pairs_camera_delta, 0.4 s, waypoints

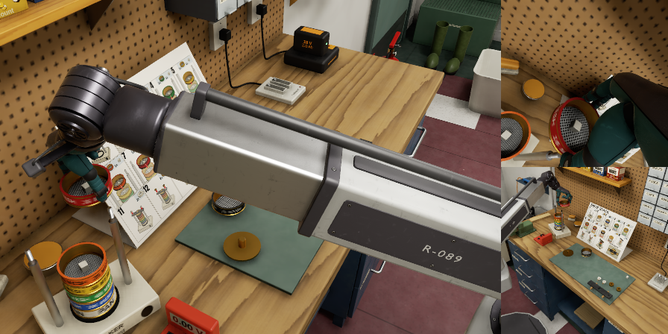R -261 22 766, 10 70 71, -70 -46 55, 73, tips 15 4 122, 24 93 122, 6 91 123, -8 28 65, -17 31 57. Base. Camera 794, 0 -77 -64

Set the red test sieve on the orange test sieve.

position x=-20 y=+71 z=-13 rotation rx=-0.3 ry=+3.8 rz=+3.2 grip=-14 thumb thumb_x=+1 thumb_y=+19 thumb_z=-2 index index_x=-1 index_y=-6 index_z=+1 middle middle_x=+0 middle_y=-8 middle_z=+0 ring ring_x=+0 ring_y=+0 ring_z=-2 little little_x=+1 little_y=+0 little_z=+1 | base forward=+0 left=+0 turn_left=+0.0
